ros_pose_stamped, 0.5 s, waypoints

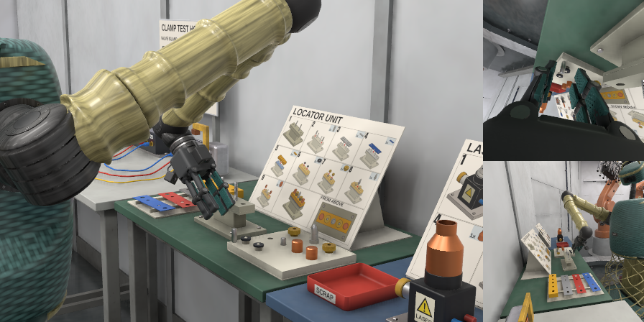R 552 -46 93, 3 -69 -72, 100 5 0, 36. Camera -411 -1201 520, 65 73 -21, 74 -67 0
pose: {position: {x: 0.5522, y: -0.0462, z: 0.0929}, orientation: {x: 0.641, y: 0.671, z: -0.256, w: 0.270}}
gripper: {position: 0.0357}

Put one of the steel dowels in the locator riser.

pose: {position: {x: 0.5504, y: -0.0777, z: 0.1079}, orientation: {x: 0.706, y: 0.673, z: -0.144, w: 0.165}}
